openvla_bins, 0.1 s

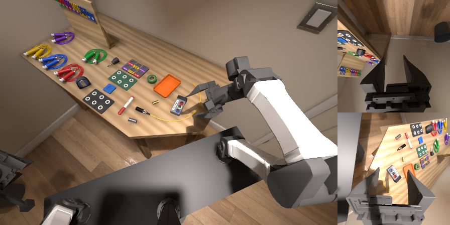R 89 -26 540, -63 21 75, -34 -94 -2, 75. L -498 192 483, -36 -6 93, -60 78 -18, 50. Camera 689, 0 -49 -87

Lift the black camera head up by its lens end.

127 124 128 136 125 124 255 127 119 130 122 133 149 170
